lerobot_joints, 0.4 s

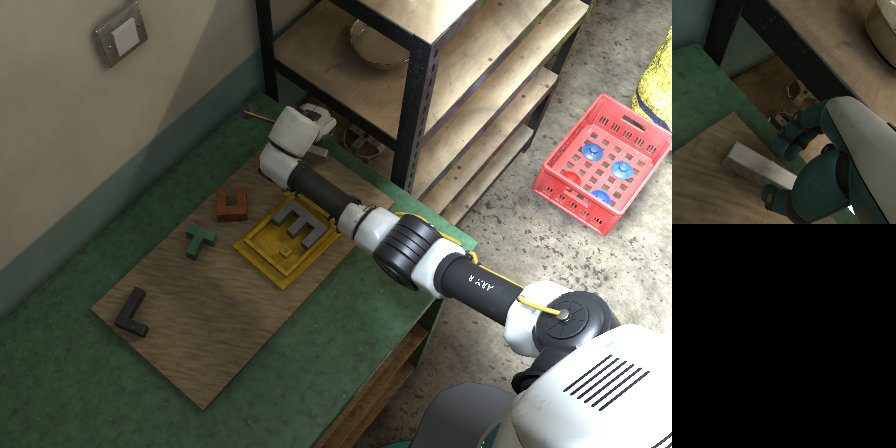R joints 49 19 36 -22 -72 78, 583 -533 58, 8 1 -100, 8 -100 0, 31, tips 15 24 124, 24 70 125, 6 70 125, -10 40 66, -21 39 60. Torso joints 431. Base. Camera 178 214 1295, 19 -43 -88, -90 -43 2
{"j1.pos": 49.4, "j2.pos": 19.5, "j3.pos": 36.3, "j4.pos": -22.4, "j5.pos": -72.3, "j6.pos": 77.8, "grip.pos": 32, "thumb_x.pos": 15.1, "thumb_y.pos": 23.8, "thumb_z.pos": 124.3, "index_x.pos": 23.8, "index_y.pos": 69.7, "index_z.pos": 125.4, "middle_x.pos": 6.4, "middle_y.pos": 69.7, "middle_z.pos": 125.2, "ring_x.pos": -9.8, "ring_y.pos": 40.3, "ring_z.pos": 66.2, "little_x.pos": -21.2, "little_y.pos": 39.0, "little_z.pos": 59.7, "t1.pos": 430.9, "forward.pos": 0.0, "left.pos": 0.0, "turn_left.pos": 0.0}

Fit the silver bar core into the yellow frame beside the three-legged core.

{"j1.pos": 49.8, "j2.pos": 19.2, "j3.pos": 32.8, "j4.pos": -23.1, "j5.pos": -69.5, "j6.pos": 79.2, "grip.pos": 0, "thumb_x.pos": 15.1, "thumb_y.pos": 36.3, "thumb_z.pos": 124.3, "index_x.pos": 23.4, "index_y.pos": 59.2, "index_z.pos": 125.0, "middle_x.pos": 6.5, "middle_y.pos": 59.7, "middle_z.pos": 124.9, "ring_x.pos": -9.8, "ring_y.pos": 40.3, "ring_z.pos": 65.6, "little_x.pos": -20.6, "little_y.pos": 39.1, "little_z.pos": 59.7, "t1.pos": 430.9, "forward.pos": -0.1, "left.pos": 0.0, "turn_left.pos": 0.0}
